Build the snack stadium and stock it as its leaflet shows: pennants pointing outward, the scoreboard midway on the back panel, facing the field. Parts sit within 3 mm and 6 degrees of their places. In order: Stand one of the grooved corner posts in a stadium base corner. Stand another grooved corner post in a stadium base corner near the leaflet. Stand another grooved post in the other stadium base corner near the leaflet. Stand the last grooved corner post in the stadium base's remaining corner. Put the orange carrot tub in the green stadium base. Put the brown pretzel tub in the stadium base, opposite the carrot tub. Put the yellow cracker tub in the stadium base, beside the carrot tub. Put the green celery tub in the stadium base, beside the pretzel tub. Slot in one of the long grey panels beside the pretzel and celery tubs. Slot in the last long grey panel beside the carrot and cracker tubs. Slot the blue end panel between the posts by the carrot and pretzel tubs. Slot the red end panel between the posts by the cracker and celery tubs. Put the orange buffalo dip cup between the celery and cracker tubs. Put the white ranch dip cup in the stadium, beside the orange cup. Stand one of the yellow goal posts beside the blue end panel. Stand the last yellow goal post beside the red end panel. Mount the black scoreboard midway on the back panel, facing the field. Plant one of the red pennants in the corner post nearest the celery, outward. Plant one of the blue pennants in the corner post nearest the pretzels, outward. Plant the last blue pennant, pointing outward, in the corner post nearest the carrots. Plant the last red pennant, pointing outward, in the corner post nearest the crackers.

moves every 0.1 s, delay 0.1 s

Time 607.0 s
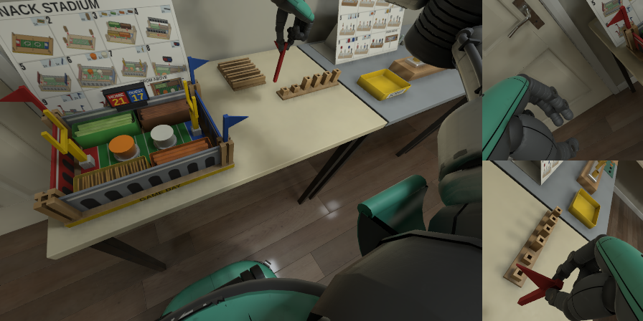C556 R540566391502600497590500544000t522538624i521559626m507543574r490540566l478539560e573520318 L372542258503600500544499410022t515472624i524435626m506435626r490460566l479461559e393526158 E474548

B495546500
B496540500
B497532500
B497524500
B498515500
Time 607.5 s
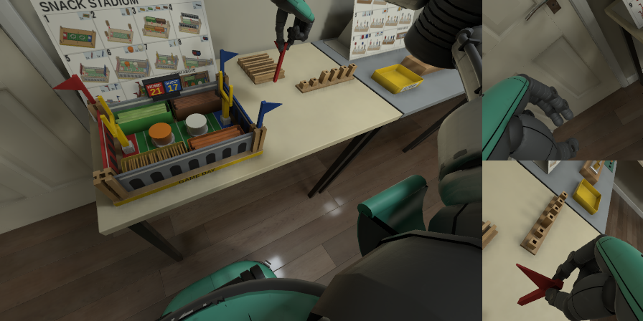C556 R540566392502600497590500544000t522538624i521559626m507543574r490540566l478539560e575520320 L372542258503600500544499410022t515472624i524435626m506435626r490460566l479461559e395526159 E474548

hold
hold
hold
hold
hold
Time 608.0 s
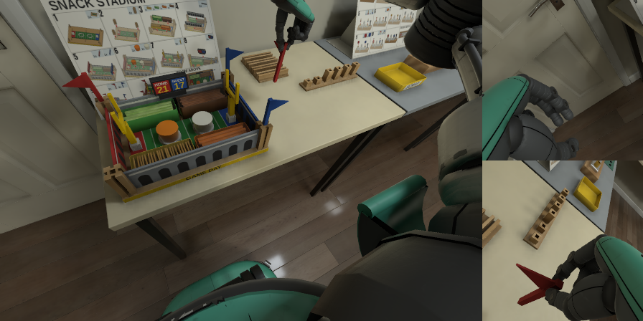C556 R540566391502600497590500544000t522538624i521559626m507543574r490540566l478539560e575520319 L372541258503600500544499410022t515472624i524435626m506435626r490460566l479461559e394526159 E474548

hold
R498488496500499500500
R495478491500497500500
R487477477500491500500
R478485462500486500500
